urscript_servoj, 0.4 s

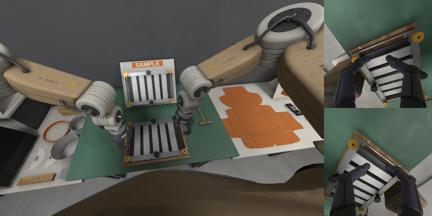R joints 102 10 -124 111 -57 0 -27, 318 -140 86, -1 0 -100, -82 -57 1, 37, tips 0 -27 146, 0 27 147. L joints 98 10 -119 117 -62 -5 -7, 289 130 84, 0 0 -100, 93 -36 0, 37, tips 0 27 146, 0 -26 147. Torso joints 605. Base. Camera 90 -10 605, 58 -8 -81, -14 -99 0
servoj([1.7810, 0.1707, -2.1569, 1.9386, -0.9922, 0.0060, -0.4684]) # right
rq_move(180) # right
set_thumb([0.000, -0.027, 0.146]) # right
set_index([0.000, 0.027, 0.147]) # right
servoj([1.7173, 0.1672, -2.0734, 2.0340, -1.0782, -0.0851, -0.1242]) # left
rq_move(180) # left
set_thumb([0.000, 0.027, 0.146]) # left
set_index([0.000, -0.026, 0.147]) # left
set_torso([0.605])
set_base([0.000, 0.000, 0.0000])

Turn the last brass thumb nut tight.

servoj([1.8247, 0.1321, -2.2484, 1.7804, -0.8965, 0.1132, -1.4442]) # right
set_thumb([0.000, -0.028, 0.145]) # right
set_index([0.000, 0.027, 0.146]) # right
servoj([1.6707, 0.2029, -2.0059, 1.9002, -1.1461, -0.0446, 0.6046]) # left
set_index([0.000, -0.027, 0.146]) # left
set_base([0.000, 0.000, -0.0006])
